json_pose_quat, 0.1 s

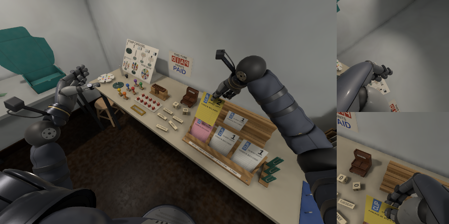R 601 -57 307, -4 42 -91, 89 -39 -22, 0, tips 15 40 124, 24 53 125, 6 52 125, -10 41 59, -21 41 54. L 431 404 438, 83 -53 16, -51 -85 -13, 96, tips 15 12 123, 21 -106 124, 4 -106 125, -13 -107 122, -28 -104 102. Camera 126 22 683, 65 19 -74, 28 -96 0
{"right": {"position": [0.601, -0.057, 0.307], "rotation": [0.195, -0.828, -0.517, -0.094], "gripper": 0.000, "thumb": [0.015, 0.040, 0.124], "index": [0.024, 0.053, 0.125], "middle": [0.006, 0.052, 0.125], "ring": [-0.010, 0.041, 0.059], "little": [-0.021, 0.041, 0.054]}, "left": {"position": [0.431, 0.404, 0.438], "rotation": [0.162, 0.608, -0.220, 0.745], "gripper": 0.096, "thumb": [0.015, 0.012, 0.123], "index": [0.021, -0.106, 0.124], "middle": [0.004, -0.106, 0.125], "ring": [-0.013, -0.107, 0.122], "little": [-0.028, -0.104, 0.102]}}

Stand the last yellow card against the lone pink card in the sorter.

{"right": {"position": [0.604, -0.058, 0.299], "rotation": [0.195, -0.826, -0.520, -0.094], "thumb": [0.016, 0.046, 0.122], "index": [0.023, 0.050, 0.124], "middle": [0.006, 0.048, 0.123]}, "left": {"position": [0.430, 0.405, 0.438]}}
